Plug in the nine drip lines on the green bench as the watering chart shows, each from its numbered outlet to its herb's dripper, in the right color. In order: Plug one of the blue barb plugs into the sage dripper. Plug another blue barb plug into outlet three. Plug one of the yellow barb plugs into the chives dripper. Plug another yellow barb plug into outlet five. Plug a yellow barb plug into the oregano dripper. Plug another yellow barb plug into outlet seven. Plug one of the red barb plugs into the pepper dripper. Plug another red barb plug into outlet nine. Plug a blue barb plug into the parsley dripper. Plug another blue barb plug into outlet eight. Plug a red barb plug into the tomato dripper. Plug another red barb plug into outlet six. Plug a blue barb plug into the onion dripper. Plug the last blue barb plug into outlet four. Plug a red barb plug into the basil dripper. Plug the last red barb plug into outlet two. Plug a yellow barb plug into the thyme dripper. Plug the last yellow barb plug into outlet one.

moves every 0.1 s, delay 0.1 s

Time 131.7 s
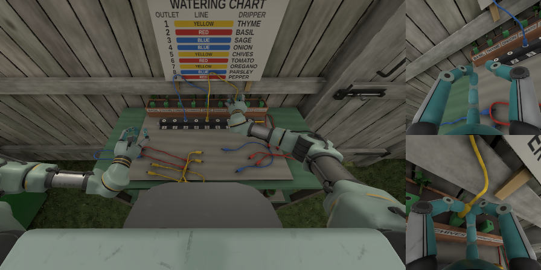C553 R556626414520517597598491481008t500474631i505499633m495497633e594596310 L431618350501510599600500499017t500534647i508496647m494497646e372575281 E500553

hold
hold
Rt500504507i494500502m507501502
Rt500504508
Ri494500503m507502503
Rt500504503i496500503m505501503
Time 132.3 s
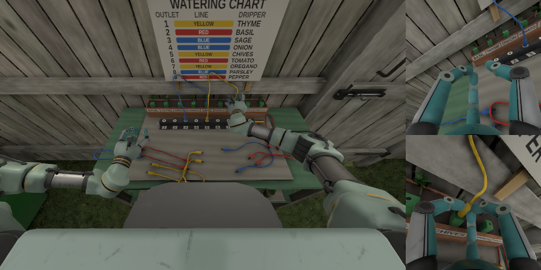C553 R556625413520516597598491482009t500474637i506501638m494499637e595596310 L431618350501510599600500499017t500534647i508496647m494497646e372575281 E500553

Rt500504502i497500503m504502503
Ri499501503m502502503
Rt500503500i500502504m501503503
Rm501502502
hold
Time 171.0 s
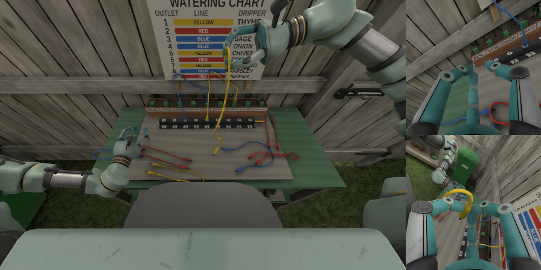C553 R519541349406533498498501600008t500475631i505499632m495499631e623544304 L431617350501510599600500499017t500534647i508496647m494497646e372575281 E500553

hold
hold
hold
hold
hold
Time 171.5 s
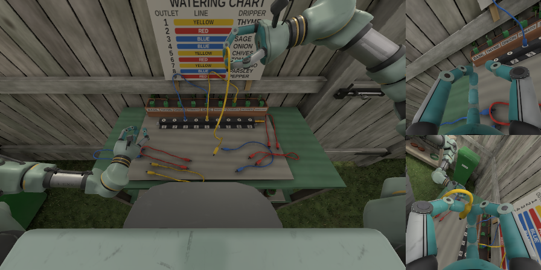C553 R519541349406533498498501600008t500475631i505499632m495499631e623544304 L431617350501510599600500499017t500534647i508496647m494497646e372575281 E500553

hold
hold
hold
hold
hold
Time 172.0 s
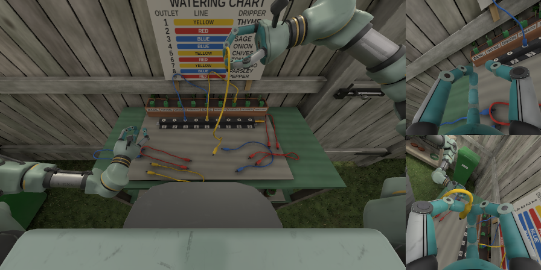C553 R519541349406533498498501600008t500475631i505499632m495499631e623544304 L431617350501510599600500499017t500534647i508496647m494497646e372575281 E500553

hold
hold
hold
hold
hold
hold
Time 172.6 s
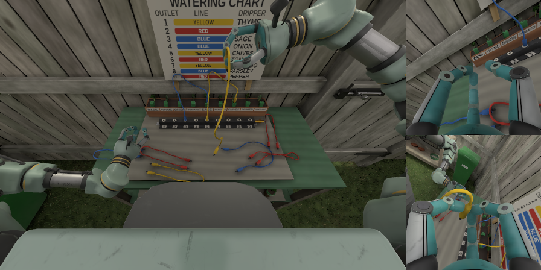C553 R519541349406533498498501600008t500475631i505499632m495499631e623544304 L431617350501510599600500499017t500534647i508496647m494497646e372575281 E500553

hold
hold
hold
hold
hold
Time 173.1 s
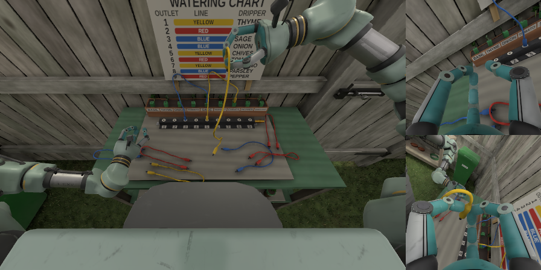C553 R519541349406533498498501600008t500475631i505499632m495499631e623544304 L431617350501510599600500499017t500534647i508496647m494497646e372575281 E500553

hold
hold
hold
hold
hold
hold
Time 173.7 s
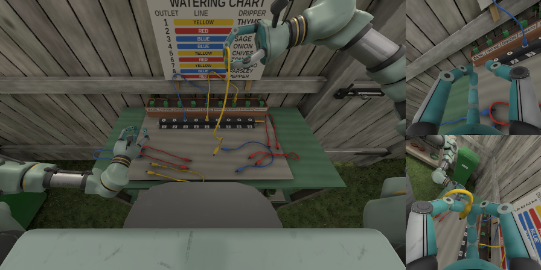C553 R519541349406533498498501600008t500475631i505499632m495499631e623544304 L431617350501510599600500499017t500534647i508496647m494497646e372575281 E500553

hold
hold
hold
hold
hold
hold
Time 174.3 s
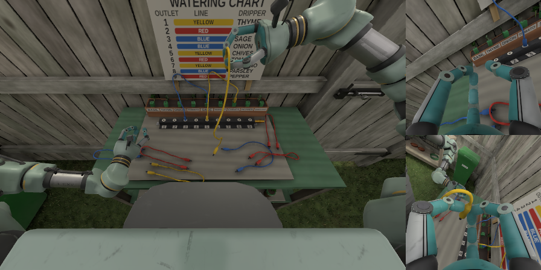C553 R519541349406533498498501600008t500475631i505499632m495499631e623544304 L431617350501510599600500499017t500534647i508496647m494497646e372575281 E500553

L505497499497505496500
L511495498493510491500
L522494498489518487500
L531494496486525485500e487472485
L540495495485530486500e489475486
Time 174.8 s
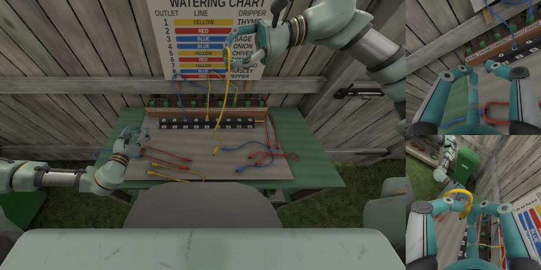C553 R518541349406533498498501600008t500475631i505499632m495499631e623544304 L435617350513517598599491489017t500534647i508496647m494497646e370571280 E500553

L545496495485533488500e491477490
L548497495486536492500e496477500
L550498495486538495500e501479509
L550498495487538498500
L548499495488537500500
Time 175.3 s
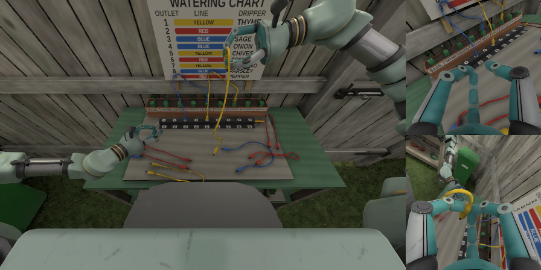C553 R519541349406533498498501600008t500475631i505499632m495499631e623544304 L454616348555529578583473452017t500534647i508496647m494497646e367562277 E500553

L543500496490533501500
L537500496491529502500
L533501496492526503500
L532501497492524504500
L533501497492525505500
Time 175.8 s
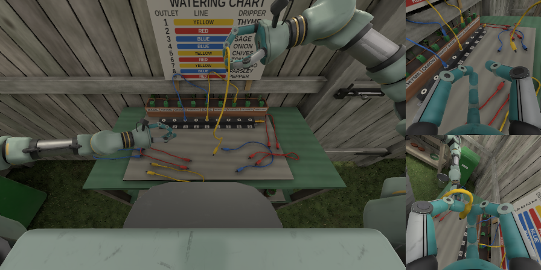C553 R518541348406533498498501600008t500475631i505499632m495499631e623544304 L470617346580538545558466426017t500534647i508496647m494497646e370562283 E500553

L538501497492527506500
L546501496490532507500
L555502495488536508500
L562502494486538510500
L565503493486537510500
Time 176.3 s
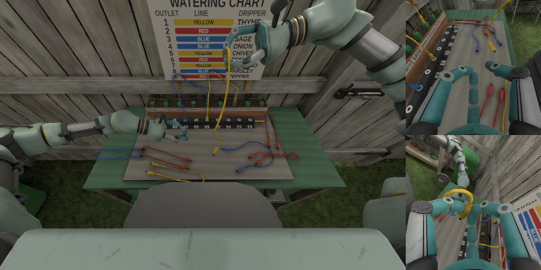C553 R519541349406533498498501600008t500475631i505499632m495499631e623544304 L486619344587549507529460413017t500534647i508496647m494497646e380569296 E500553

L563504492488529509500
L557506490492520506500
L542509490495511504500
L528513490
L515513492
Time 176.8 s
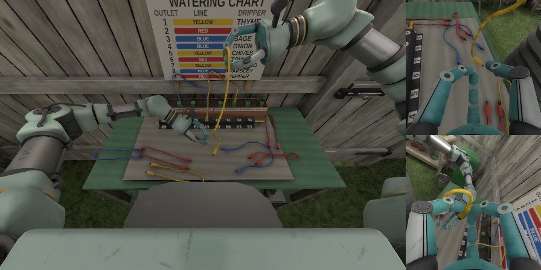C553 R518541348406533498498501600008t500475631i505499632m495499631e622544303 L507622340578556473505450413017t500534647i508496647m494497646e403570316 E500553

L508511493
hold
hold
hold
hold
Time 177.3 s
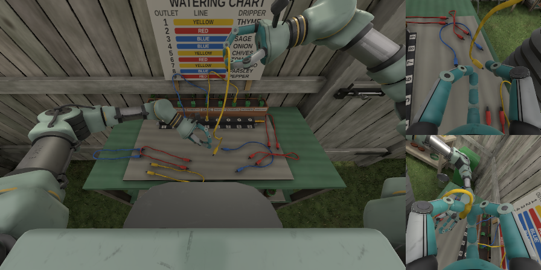C553 R518541348406533498498501600008t500475631i505499632m495499631e623544303 L510625339578556472505450414017t500534647i508496647m494497646e407573318 E500553

hold
hold
hold
L498499499
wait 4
L503503499495500503500
L507508499489499505500
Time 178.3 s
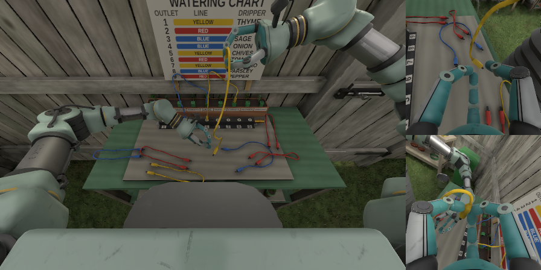C553 R518541348406533498498501600008t500475631i505499632m495499631e623544304 L510625339578556472505450414017t500534647i508496647m494497646e407573318 E500553

L511513499485498507500
L512515499484498508500
L514515497488498506500
L514513495
L513510493
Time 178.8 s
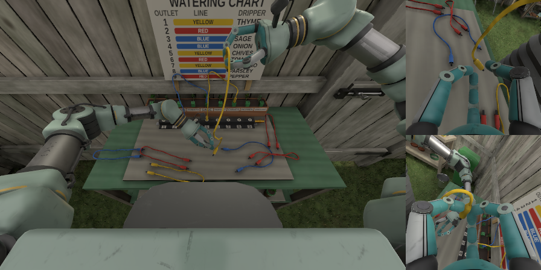C553 R518541348406533498498501600008t500475631i505499632m495499631e622544303 L513630338574557464511437423017t500534647i508496647m494497646e414574321 E500553

L510507493
L507504495
L504502496500500500500e507500503
hold
hold
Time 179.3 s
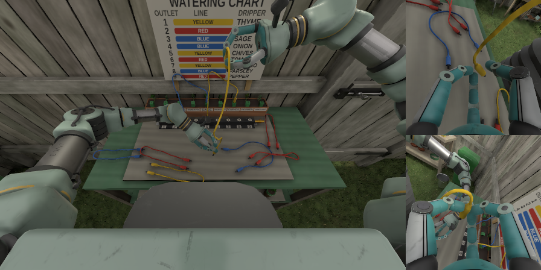C553 R518541348406533498498501600008t500475631i505499632m495499631e622544304 L517633337574557463512435425017t500534647i508496647m494497646e418577322 E500553

hold
hold
L501498498t500496500i496502500m502500501
L502498497t500495500i495502500m503501501
Lt500495500
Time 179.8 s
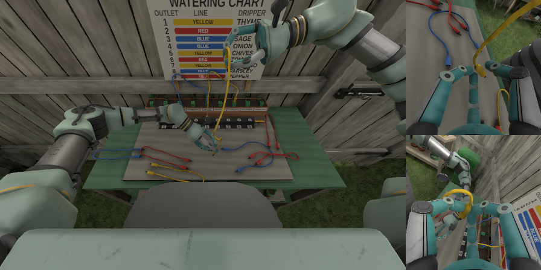C553 R518541348406533498498501600008t500475631i505499632m495499631e622544303 L518633336574557463512435425016t500532647i508496647m494497646e418576322 E500553

Lt500495500
Lt500495500
Lt500495500
Lt500495500
Lt500499499i495502497m504501498
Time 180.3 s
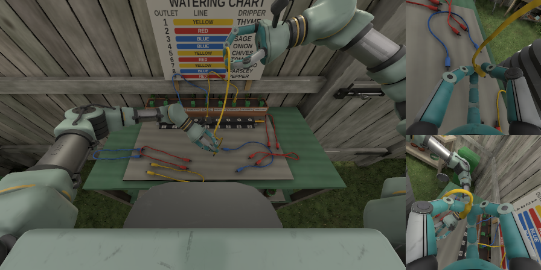C553 R518541348406533498498501600008t500475631i505499632m495499631e622544303 L518633336574557463512435425010t500525647i507497648m494498648e418576322 E500553

Lt500486494i478512485m520510486
Lt500473485i464520466m534519468
Lt500465478i458524451m541522453
hold
hold
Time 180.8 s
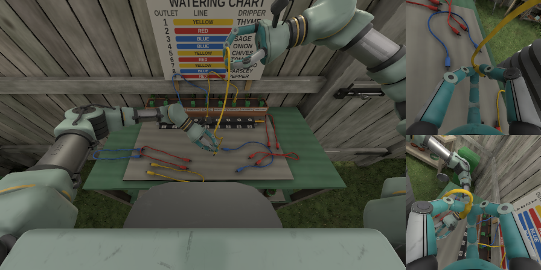C553 R518541348406533498498501600008t500475631i505499632m495499631e622544303 L518633336574557463512435425004t500520645i504498647m495500646e418576322 E500553

Lt500472483i462522458m538520460
Lt500476487i465520465m535518467
Lt500480490i468518471m531516472
Lt500484493i472516477m527514478
Lt500488495i477513482m523511483
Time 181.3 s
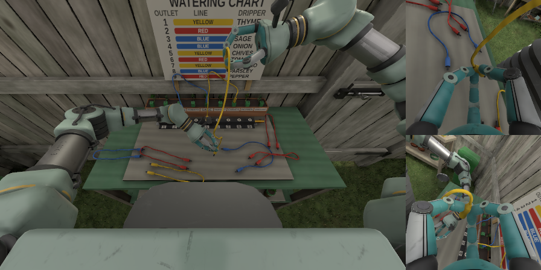C553 R518541348406533498498501600008t500475631i505499632m495499631e622544303 L518633336574557463512435425004t500520644i504498647m495499646e418576322 E500553

Lt500491497i481511487m518508488
Lt500495498i486507491m513505492
Lt500495498i487507492m512504493
Lm512505493
hold
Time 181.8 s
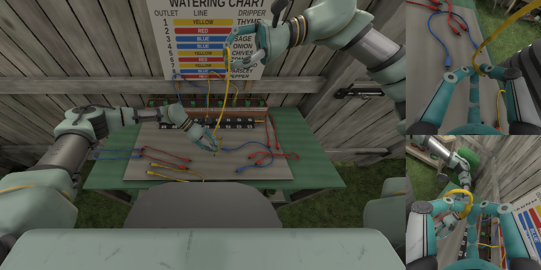C553 R518541348406533498498501600008t500475631i505499632m495499631e622544303 L518633336574557463512435425006t500522646i505498648m495500647e418576322 E500553

hold
hold
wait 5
Lt500510500i502498499m500497499
Lt500519500
Lt500520499
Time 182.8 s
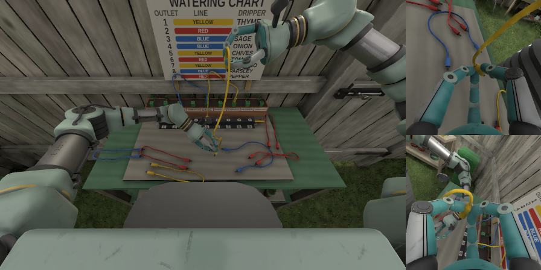C553 R518541348406533498498501600008t500475631i505499632m495499631e622544303 L518633336574557463512435425010t500526646i507498648m494500646e418576322 E500553

Lt500510500
Lt500498500
Lt500493501
Lt500494501
hold
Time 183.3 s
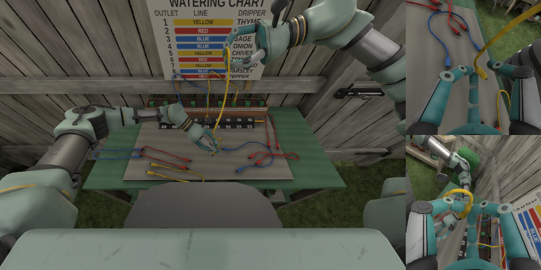C553 R518541348406533498498501600008t500475631i505499632m495499631e622544303 L518633336574557463512435425019t500536646i508496647m494497646e418576322 E500553

hold
Lt500499500
hold
hold
hold
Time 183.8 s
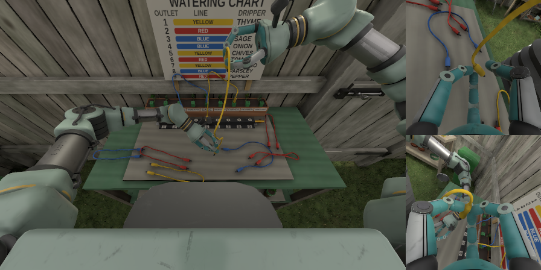C553 R518541348406533498498501600008t500475631i505499632m495499631e622544303 L518633336574557463512435425017t500534646i508496647m494497646e418576322 E500553

hold
hold
hold
hold
hold
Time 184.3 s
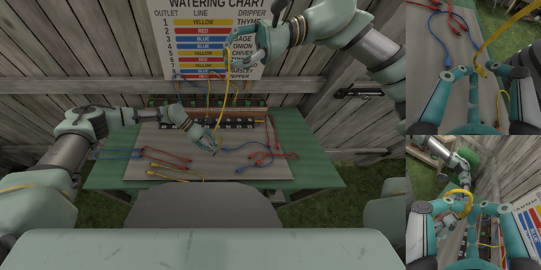C553 R518541348406533498498501600008t500475631i505499632m495499631e622544303 L518633336574557463512435425017t500534646i508496647m494497646e418576322 E500553

hold
hold
hold
hold
hold
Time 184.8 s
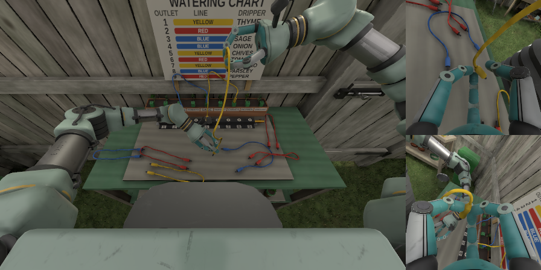C553 R518541348406533498498501600008t500475631i505499632m495499631e622544303 L518633336574557463512435425017t500534646i508496647m494497646e418576322 E500553

hold
L501499499t500495500i495502499m503501500
L503499499
L504499498t500495500
Lt500495500m503500500
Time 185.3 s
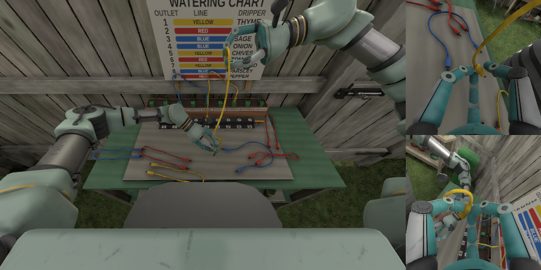C553 R518541348406533498498501600008t500475631i505499632m495499631e622544303 L519633336574557463512435425013t500530646i507497648m494498647e419576322 E500553

Lt500495500
Lt500495500
Lt500495500
Lt500493498i488506493m512506493
Lt500480490i472516477m528515477
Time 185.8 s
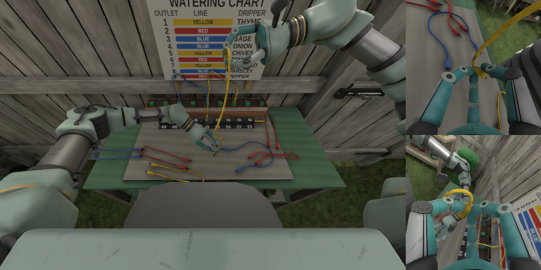C553 R518541348406533498498501600008t500475631i505499632m495499631e622544303 L519634336574557463512435425010t500524647i507497648m494497648e419576322 E500553

Lt500469480i461522458m539522458
Lt500467478i459522453m541522452
Lt500469480i461522457m540522456
Lt500475486i466519467m535519466
Lt500478489i468518471m533518470
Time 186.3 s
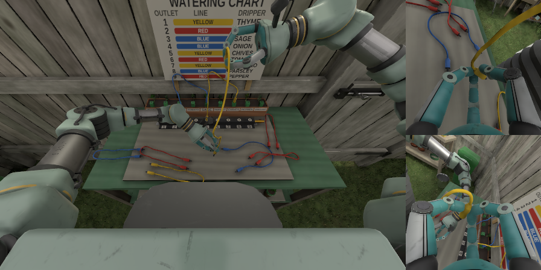C553 R518541348406533498498501600008t500475631i505499632m495499631e622544303 L519634336574557463512435425005t500521645i505498646m495498647e419576322 E500553

Lt500478488i468518470
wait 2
Lt500477488
L499499499
Lt500513500i501498500m501499498
Lt500520499i502498500m500499499
Lt500518498
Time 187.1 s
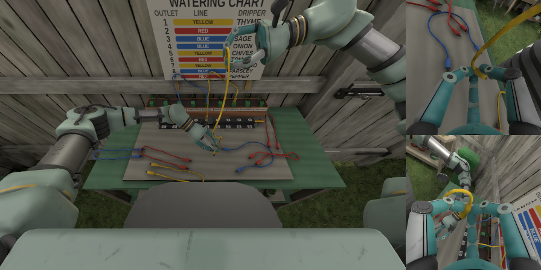C553 R518541348406533498498501600008t500475631i505499632m495499631e622544303 L519634336574557463512435425007t500523645i505498647m495499647e419576322 E500553

Lt500513499
Lt500499502
Lt500494503m501500499
hold
Lt500496501
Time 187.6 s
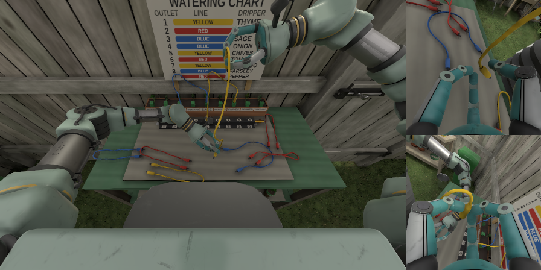C553 R518541348406533498498501600008t500475631i505499632m495499631e622544303 L519634336574557463512435425020t500538646i508496647m494497646e419576322 E500553

hold
hold
hold
hold
hold
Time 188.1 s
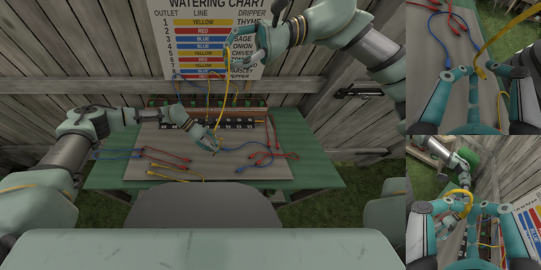C553 R518541348406533498498501600008t500475631i505499632m495499631e622544303 L519634336574557463512435425017t500534647i508496647m494497646e419576322 E500553

hold
hold
hold
hold
hold
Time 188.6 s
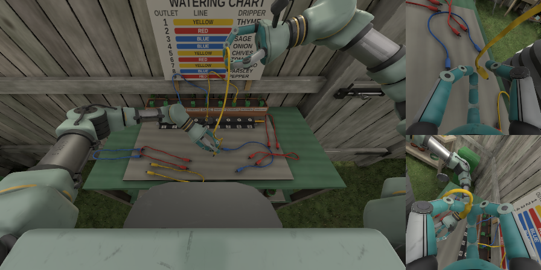C553 R518541348406533498498501600008t500475631i505499632m495499631e622544303 L519634336574557463512435425017t500534647i508496647m494497646e419576322 E500553

hold
hold
hold
hold
L498498498t500495500i496502500m503501501
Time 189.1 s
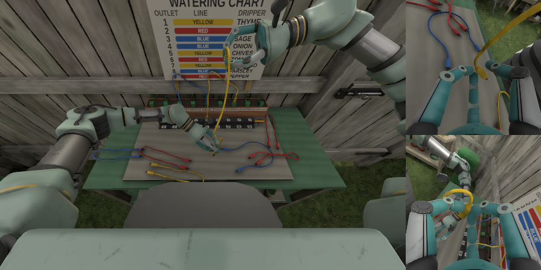C553 R518541348406533498498501600008t500475631i505499632m495499631e622544303 L519634336574557463512435425017t500534647i508496647m494497646e419576322 E500553

L497498497
Lt500495500m503501500
Lt500495500
Lt500495500
Lt500495500
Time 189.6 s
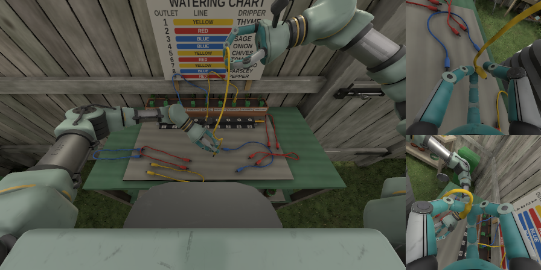C553 R518541348406533498498501600008t500475631i505499632m495499631e622544303 L519633336574557463512435425012t500528647i507497648m494498648e419576322 E500553

Lt500495500
Lt500494498i488506493m511505494
Lt500480490i472515477m527515478
Lt500469480i460522458m539521459
Lt500466477i458523451m541522452
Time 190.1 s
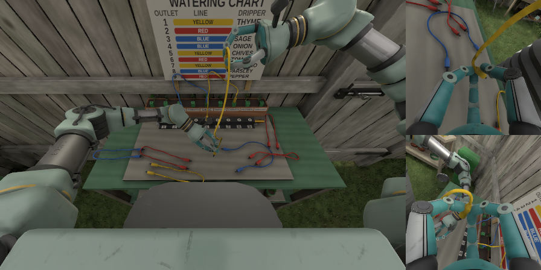C553 R518541348406533498498501600008t500475631i505499632m495499631e622544303 L519633336574557463512435425007t500523646i506498647m495498647e419576322 E500553

Lt500467478i459523452m541522453
Lt500468479
Lt500468480i459523453
Lt500473484i463521461m537521462
Lt500478488i467518470m532518470
hold
Lt500477488
Lm533518470
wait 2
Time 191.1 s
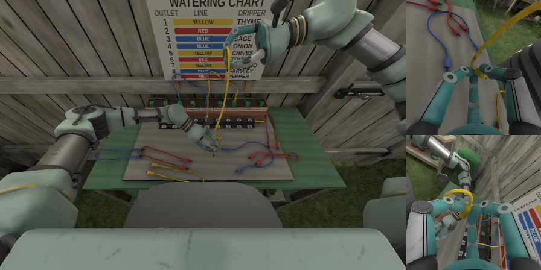C553 R518541348406533498498501600008t500475631i505499632m495499631e622544303 L519633336574557463512435425005t500521645i505498647m495498647e419576322 E500553

B500493500
B500482500
B499469500
B499458500
B499448500
